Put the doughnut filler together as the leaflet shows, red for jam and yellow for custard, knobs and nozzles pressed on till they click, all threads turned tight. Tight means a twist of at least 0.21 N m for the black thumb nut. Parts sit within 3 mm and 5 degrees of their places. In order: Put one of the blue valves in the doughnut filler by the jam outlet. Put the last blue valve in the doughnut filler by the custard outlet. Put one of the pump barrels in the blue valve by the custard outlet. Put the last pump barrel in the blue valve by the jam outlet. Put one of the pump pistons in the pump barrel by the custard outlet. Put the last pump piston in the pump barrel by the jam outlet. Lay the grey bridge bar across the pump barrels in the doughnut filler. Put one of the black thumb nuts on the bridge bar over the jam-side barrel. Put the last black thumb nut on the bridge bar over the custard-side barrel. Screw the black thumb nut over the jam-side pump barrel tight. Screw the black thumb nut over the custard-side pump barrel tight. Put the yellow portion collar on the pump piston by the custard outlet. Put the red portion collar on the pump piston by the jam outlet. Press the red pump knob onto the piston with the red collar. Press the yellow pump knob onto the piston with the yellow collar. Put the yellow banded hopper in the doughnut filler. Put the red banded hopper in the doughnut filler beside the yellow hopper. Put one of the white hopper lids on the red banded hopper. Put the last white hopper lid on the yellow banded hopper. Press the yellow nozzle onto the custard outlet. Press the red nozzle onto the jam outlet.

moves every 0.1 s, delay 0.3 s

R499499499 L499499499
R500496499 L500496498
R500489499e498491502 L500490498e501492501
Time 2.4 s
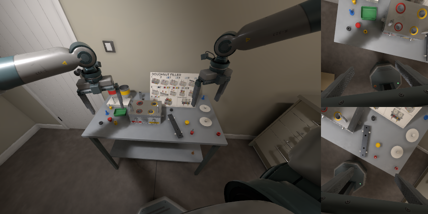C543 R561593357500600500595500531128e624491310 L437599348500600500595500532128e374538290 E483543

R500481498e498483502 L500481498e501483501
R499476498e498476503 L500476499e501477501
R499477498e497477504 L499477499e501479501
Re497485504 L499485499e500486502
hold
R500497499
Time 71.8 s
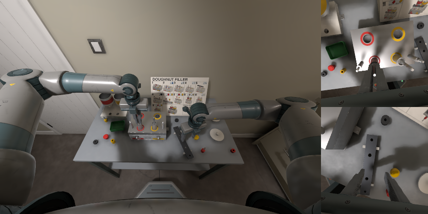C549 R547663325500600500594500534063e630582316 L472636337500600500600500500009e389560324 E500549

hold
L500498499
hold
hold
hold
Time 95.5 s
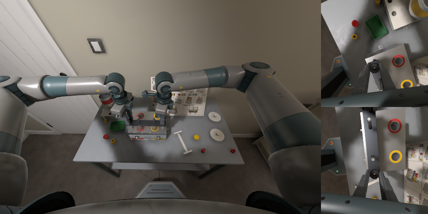C549 R508633336500600500523500597029e592560339 L459634337500600500522500597029e377562315 E500549

R500501499500520501500 L501501499501520500500
R500501499500540501500 L501501499501540500500
R500501499500557501500e502506499 L501501499500557500500
R500501499500564501500 L501501499500564500500
R500501499500566501500 L501500499500567500500
R500501499500567501500 L501500499500567500500e502495502
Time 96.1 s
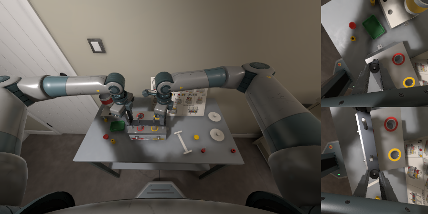C549 R508633337500600500538499593029e592561339 L459634337500600500537500593029e377562315 E500549

R500501499500567501500 L501500499500568500500
R500501499500567501500 L501500499500567500500
R500501499500567501500e500508499 L500500499500567499500
R500501499500567501500 L500500499500567499500
R500501499500567501500 L500500499500568500500e501495501
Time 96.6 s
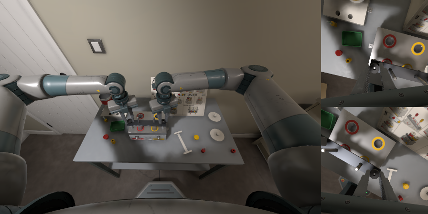C549 R508633337500600500595500530029e592563339 L459635337500600500595500530029e378560315 E500549

R500501499500567501500 L500500499500567500500
R500501499500568501500 L500500499500567500500
R500501499500564501511 L500500499500563500511
R500501499500547501500 L500500499500547500500e499496500
R500500499500527501500
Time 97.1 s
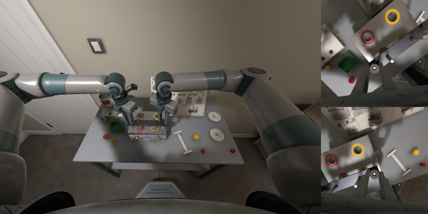C549 R508633337500600500583500444029e592566338 L459634337500600500582500443029e378558315 E500549

L501499499500511500500
hold
L501499499
hold
hold
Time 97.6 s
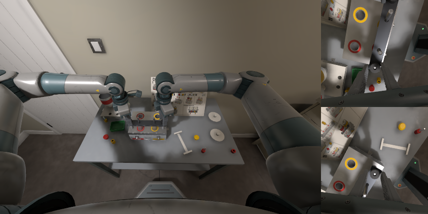C549 R508634336500600500537500407040e593568338 L459635337500600500537500407040e378557315 E500549

R500499499501479500500 L501499499500479500500
R500499499501458500500 L501499499500457500500
R501499499501440500500 L501499498500440500500
R501499499500433499500 L500499499500433500500e501505500
R501499499500431499500 L500499499500431500500
R501499499500430500500 L500499499500430500500
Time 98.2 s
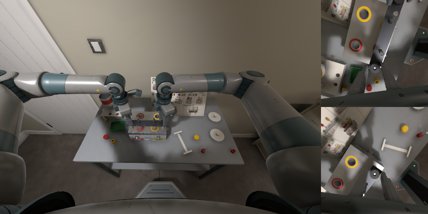C549 R508634336500600500551500414040e593568338 L459635337500600500551500414040e378557315 E500549

R501499499500430500500 L501500499500430500500
R501499498500430500500 L501500498500430500500e500504500
R501499499500430500500e500491501 L501499499500430500500
R500499499500430500500 L501499499500430500500
R500499499500430500500 L501498499500430500500
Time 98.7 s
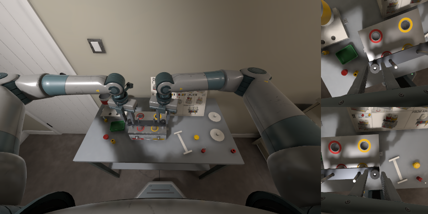C549 R508634336500600500599500490040e593565338 L459635337500600500599500490040e377559315 E500549

R500500499500430500500 L501499499500430500500
R501499499501430500500 L501499499500430500500
R501499499501433500460 L501499499500433500460
R501498499501451500500 L501498499500451500500
R501498499500475500500 L501498499501475500500e502500501
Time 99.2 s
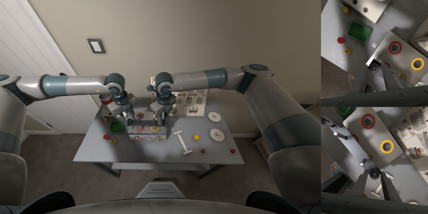C549 R508634336500600500566500575040e592562339 L459635337500600500566500575040e377561315 E500549

R501498499500510500500 L501498499500510500500
R501498499500538500500 L501498499500538500500
R501498499500558500500e500502500 L501498499500558500500
R501498499500566500500 L501498499501566500500
R501498499500569500500 L501498499500569500500e501492502
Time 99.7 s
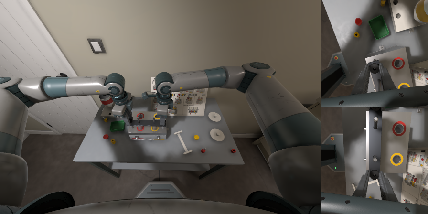C549 R508633336500600500515500599029e592560339 L459635336500600500515500599029e377562314 E500549

R501498498500570500500 L501498499500570500500
R500498498500571500500 L501498499500571500500
R500498498500571500500 L501498499500571500500
R500498498500571500500 L501498499500571500500
R500498498500571500500 L501498499500571500500e502494502
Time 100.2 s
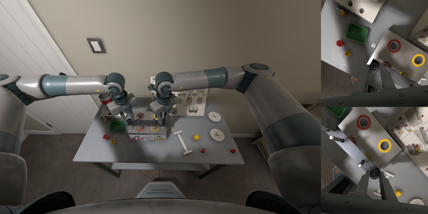C549 R508633336500600500584500554029e592561338 L459635336500600500584500554029e377560314 E500549

R500498498500571500500 L501498499500571500500
R499498498500570501500 L501497499500570500500
R499498498500570501500 L500497499500570500500
R499498498500567501511 L500497499500567500511e501495501
R499498498500549501500 L500497499500549500500
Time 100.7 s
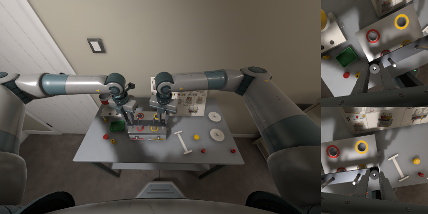C549 R508633336500600500592500462029e592565338 L459635336500600500592500461029e378558315 E500549

R499498499500529501500 L500498498500529500500
R500500499500512500500
hold
hold
hold
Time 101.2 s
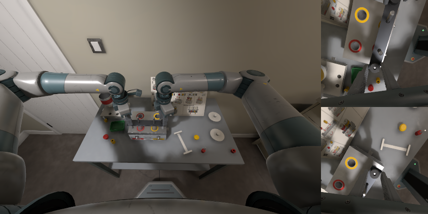C549 R508633336500600500538500408040e592568338 L459634337500600500538500407040e378556315 E500549

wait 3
R501499499
hold
hold
R501499498500478500500 L501499499500478500500
R501499498500457500500 L501499499500457500500
R501499499500439500500 L501499499500439500500e499502500
R501499499500433500500 L500499499500433500500
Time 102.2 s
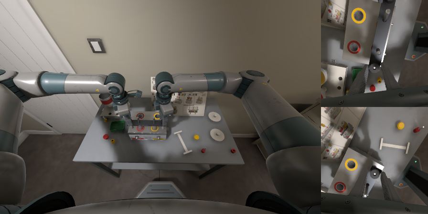C549 R508633336500600500535500406040e592568338 L459634336500600500535500406040e378556315 E500549

R501499499500430500500e501490501 L501498500500430500500
R501499499500430500500 L501498499500429500500
R501499499500429500500 L501499499500429500500
R501499499500429500500 L501499499500429500500
R501499499500429500500 L501500499500430500500
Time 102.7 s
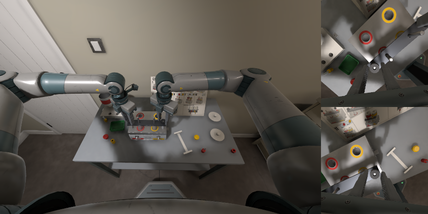C549 R508633336500600500588500453040e593565338 L459634336500600500588500452040e377557315 E500549

R501499499500429500500 L501499499500430500500e500504500
R501499499500429500500 L500499499500429500500
R501499499500429500500 L500499499500429500500
R500499499501430500500e499491501 L501499499500429500500
R500499499501433500500 L501499499500433500500
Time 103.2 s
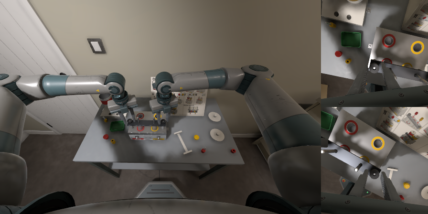C549 R508633336500600500589500546040e593562338 L459634337500600500589500545040e377560315 E500549

R500499499500451500500 L501499499500451500500
R501499498500471500500 L501499498500472500500
hold
R501499499500496500461 L501499499500496500460
L501499499
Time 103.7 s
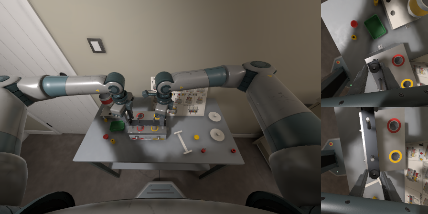C549 R508633336500600500518500598040e592559339 L459634337500600500518500598040e377562314 E500549

R501500499
hold
R501500499500504500500 L501499499500504501500
R501500499500522500500 L501499499501522500500
R501500499500543500500 L501499499501543500500e501495501
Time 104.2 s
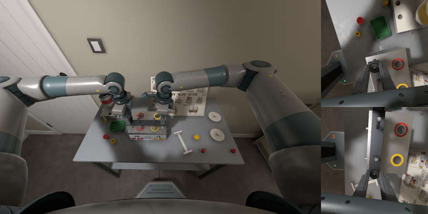C549 R508633336500600500508500600029e592559339 L459634337500600500508500600029e377562314 E500549

R501500499500559500500 L501499499500559500500
R501500499500567500500 L501499499500567500500
R501500499500570500500 L501499499500569500500
R501500499500571500500 L501499499500570500500e502495502
R501500499500571500500 L501499499500571500500
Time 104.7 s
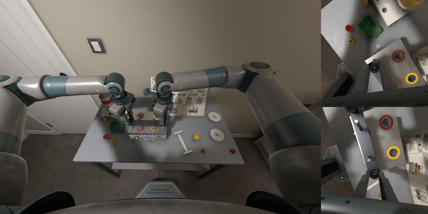C549 R508633336500600500550500587029e592560339 L459635336500600500550500587029e377561315 E500549

R501500499500571500500 L501499499500571500500
R500500499500571500500 L501499499500571500500
R500500499500571500500 L501499499500571500500e500494501
R500500499500570500500 L501499499500571499500
R500500499500570500500 L501499499500571499500
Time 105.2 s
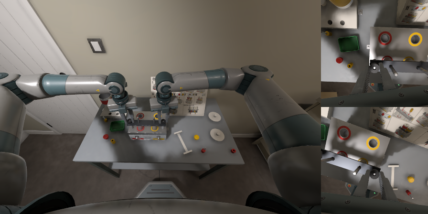C549 R508633336500600500600500509029e592563338 L459634336500600500600500509029e378559315 E500549

R500499499500571500500 L501499499500571500500
R500499499500568500511 L501499499500567500511e501496501
R500499499500550500500 L501499499500549500500
L500499499500528500500
hold
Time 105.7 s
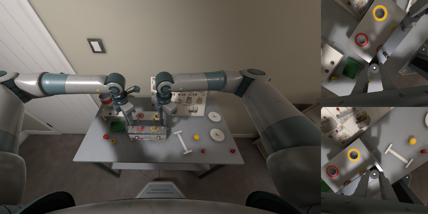C549 R508633336500600500564500423029e592566338 L459634337500600500564500423034e378558315 E500549

L500499499
L501499499500501500500
hold
hold
hold
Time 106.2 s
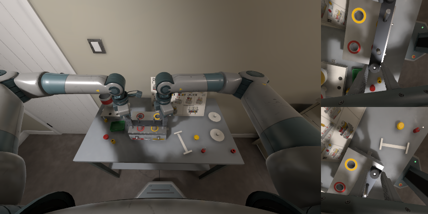C549 R508634336500600500535500406040e592568338 L459635337500600500535500406040e378557315 E500549

R501500499501479500500 L500499499500479500500
R501500499501457500500 L500499499500457500500
R501499499500439500500 L500499499500439500500e500503500
R501499499500433500500 L501499499500432500500
R501499499500431500500 L501499499500431500500
R501499499500430500500 L501499499500430500500
R501499499500429500500 L501499499500430500500e500504500
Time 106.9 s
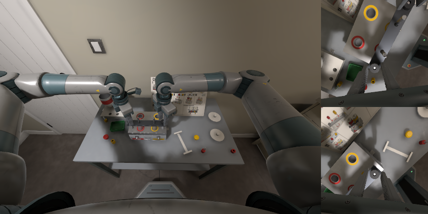C549 R508634336500600500565500424040e592567338 L459635337500600500564500423040e378558315 E500549

R501499498500429500500e500490501 L501499499500429500500
R501499499500429500500 L501499499500429500500
R501499499500430500500 L501499499500429500500
R500499499500430500500 L501499498500430500500
R500499499500430500500 L500499499500430500500
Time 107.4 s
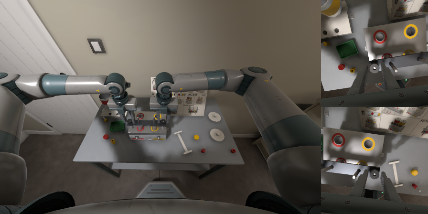C549 R508633336500600500600500508040e593564338 L459635337500600500600500508040e377559315 E500549

R500499499500429500500 L500499499500430500500
R501499499500433500500 L501499499500433500500e501506500
R501499499500451500500 L501499499500450500500
R501499499501472500500
hold
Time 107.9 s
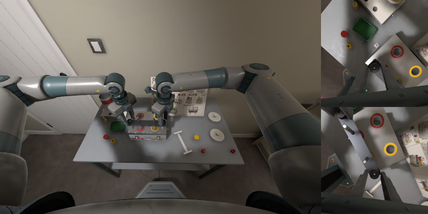C549 R508633336500600500550500586040e592561339 L459635337500600500551500586040e377562314 E500549

R501499498500496500460 L501499499500497500460
hold
R501500499 L501500499
hold
R501500499500504500500 L501500499501503500500
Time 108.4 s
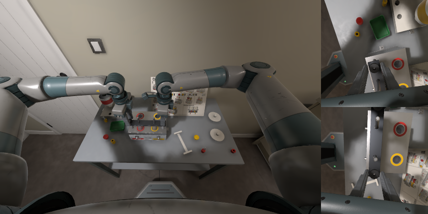C549 R508633336500600500509500600029e592560339 L459635337500600500509500600038e377562314 E500549

R500500499500522500500 L501500499501521500500
R500500499500542500500 L501500499501542500500
R500500499500559500500 L501500499501559500500e500494501
R501500499500567501500 L501500499501567500500
R501500499500570501500e501505499 L501500499501570500500
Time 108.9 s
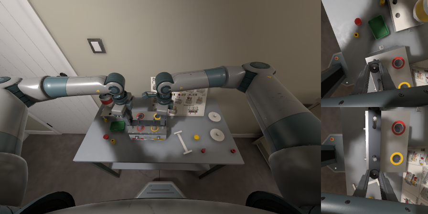C549 R508633336500600500519500598029e592560339 L459635337500600500519500598029e377563314 E500549

R501500499500571501500 L501500499500571500500
R501500499500571500500 L501500499500571500500
R500500499500571500500 L501499499500571500500
R500500499500571500500 L501499499500570500500e500495501
R500500499500571501500 L501499499500570499500
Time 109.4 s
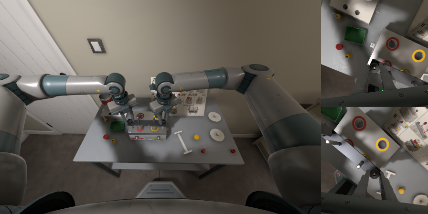C549 R508633336500600500589500545029e593562339 L459635337500600500589500545029e378560315 E500549

R500500499500570501500 L501499499500571499500
R500500499500570501500 L501499499500571500500
R500500499500570501500 L501499499500571500500e500493501
R500500499500567501511 L501499499500567500511
R500499499500550501500 L500499499500549500500
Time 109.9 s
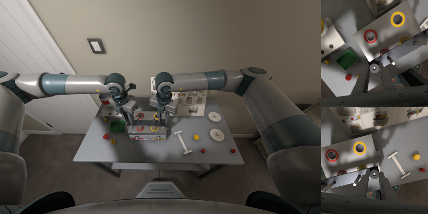C549 R508633336500600500588500453029e592565338 L459635337500600500588500453029e378558315 E500549

R501499499 L500499499500528500500
R501499499500512500500
L501499499500504500500
hold
hold
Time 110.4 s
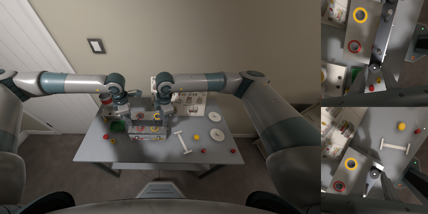C549 R508633336500600500536500407040e593568338 L459634336500600500536500407040e378556315 E500549

hold
R501499499500478500500 L501499499500478500500
R501499499501457500500e500492501 L501499499500457500500
R500499499501439500500 L500499499500439500500
R500499499500432500500 L500500499500432500500
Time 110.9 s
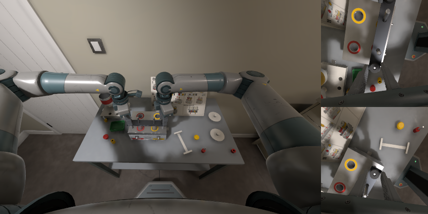C549 R508633336500600500535500406040e593568338 L459634337500600500535500406040e378556315 E500549

R501499499500430500500 L500499499500430500500e501505500
R501499499500430500500 L501499499500430500500
R501499499500430500500 L501499499500429500500
R501499499500429500500 L501499498500429500500
R501499499500429500500 L501499498500429500500e500503500
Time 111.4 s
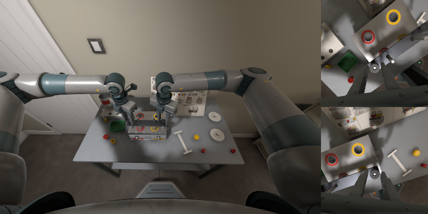C549 R508633336500600500592500461040e593565338 L459634337500600500592500461040e377558315 E500549

R500499499500429500500 L501499499500430500500
R501499499500429500500 L501499499500430500500
R501499499500429500500 L501499499500429500500
R501499499501429500500 L500499499500429500500
R501499499501433500500 L500499499500433500500
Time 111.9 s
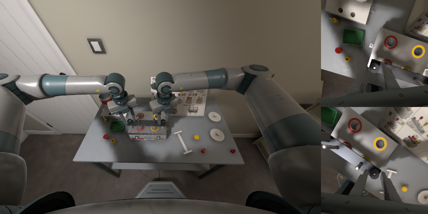C549 R508633336500600500584500554040e593562338 L459635337500600500584500553040e377560315 E500549

R500499498501451500500e498492501 L501499499500451500500
R500499499500472500500 L501499499500471500500e502501501
hold
R501499499500497500460 L501499499500496500460
hold
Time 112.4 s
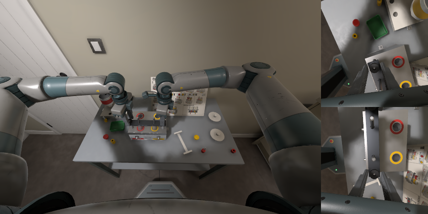C549 R508633336500600500514500599040e593560339 L459634337500600500515500599040e377562314 E500549

R501500499
R501500499500500500500 L501500499
R501500499500503500500 L501500499501504500500
R501500499500521500500 L501500499501522500500
R501500499500542500500 L501500499500543500500
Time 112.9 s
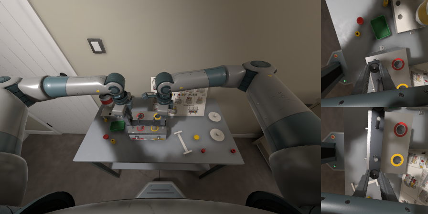C549 R508633336500600500509500600029e592559339 L459635337500600500508500600028e377562314 E500549

R501500499500559500500 L501500499500559500500
R501500499500567500500 L501500499500567500500e502495502
R501500499500570500500 L501500499500570500500
R501500499500570500500 L501500499500571500500
R501500498500571500500 L501500499500571500500e502494502
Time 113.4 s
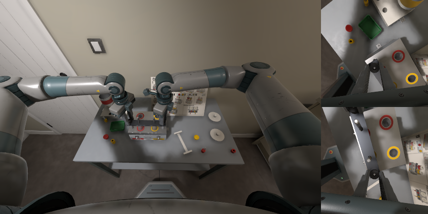C549 R508633336500600500550500587029e592560339 L459635337500600500550500587028e377562315 E500549

R501500498500571500500 L501500499500571500500
R501500498500571500500 L501500499500571500500
R501499498500570500500 L501500499500570500500
R500499498500570500500 L501500499500570499500e500496500
R500499498500571500500 L501499499500571499500
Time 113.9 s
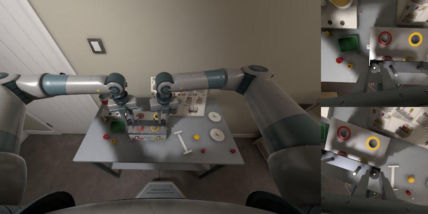C549 R508633337500600500600500509029e593563338 L459635336500600500600500509028e378559315 E500549

R500499498500571501500 L501499499500571500500
R500499498500567501511 L501499499500567500511
R500499499500549501500 L501499499500549500500
R500499499500528500500
R501500499500512500500 L500499499500512500500
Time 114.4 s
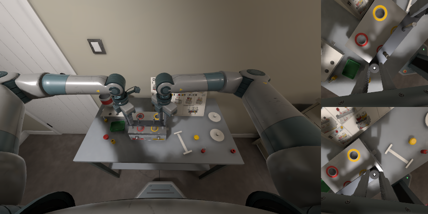C549 R508634336500600500564500423029e592567338 L459635336500600500564500423028e378558315 E500549

hold
hold
hold
hold
R500499499500478500500 L501499499500478500500e501499501
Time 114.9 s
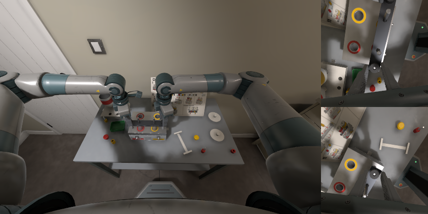C549 R508634336500600500535500406040e593569338 L459635336500600500535500406039e378558315 E500549

R500499499500457500500 L501499499500457500500
R500499499500439500500 L501499499500439500500
R501499499500433500500 L501499499500432500500
R501499499500430500500 L501499499500430500500e500505500
R501499499500430500500 L501499499500430500500
R501499499500429500500e501490501 L501500499500430500500
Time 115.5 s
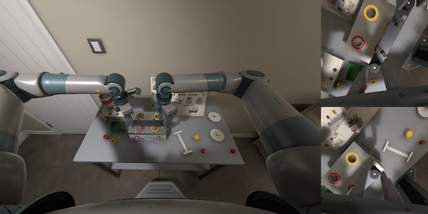C549 R508634336500600500565500424040e592567338 L459635336500600500564500424039e378557315 E500549

R501499499500429500500 L501500499500429500500
R501499499500429500500 L500499499500429500500
R501499499500429500500 L500499499500429500500e501504500
R500499499500430500500 L500499499500429500500
R500499499500429500500 L501499498500430500500
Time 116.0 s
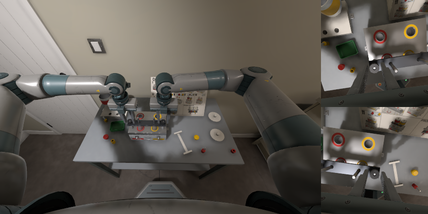C549 R508634336500600500600500509040e593564338 L459635337500600500600500508039e378560315 E500549

R501499499501429500500 L501499499500430500500
R501499499501433500500 L501499499500433500500
R501499499500451500500 L501499499500450500500
R501499499500472500500
hold
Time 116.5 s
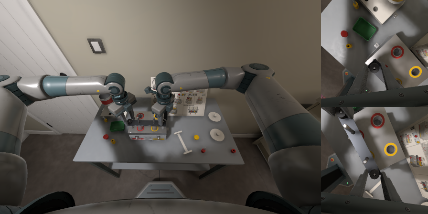C549 R508634336500600500549500587040e592561339 L459635337500600500550500587039e377561314 E500549

R501499499500496500460 L501499499500497500461
hold
R500500499 L501500499
hold
R500500499500504500500 L501500499501503500500
